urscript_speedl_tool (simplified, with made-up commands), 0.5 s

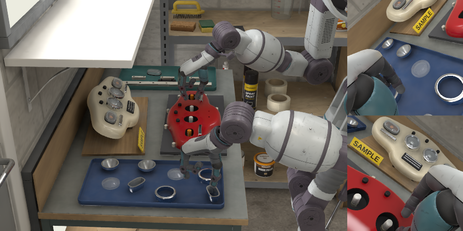R 60 831 1687, -4 100 0, -99 -4 -11, 8, tips 22 38 153, 23 78 155, 9 54 93. L 67 857 1204, 1 100 0, 88 -1 -48, 41, tips 22 -16 153, 21 -100 155, 8 -54 93. Base. Camera 925, 0 48 88, 100 1 0

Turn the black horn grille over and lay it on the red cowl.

right: speedl(in_tool([-0.190, 0.039, -0.020, 0.00, 0.34, 0.10]), a=5)
right: rq_move(175)
right: set_thumb([0.000, -0.034, 0.000])
right: set_index([-0.003, 0.035, 0.000])
right: set_middle([0.000, 0.000, 0.000])
left: speedl(in_tool([0.000, 0.000, 0.000, 0.00, 0.00, 0.00]), a=5)
left: rq_move(166)
left: set_thumb([0.000, 0.000, 0.000])
left: set_index([0.000, 0.000, 0.000])
left: set_middle([0.000, 0.000, 0.000])
set_base([0.000, 0.000, 0.000])
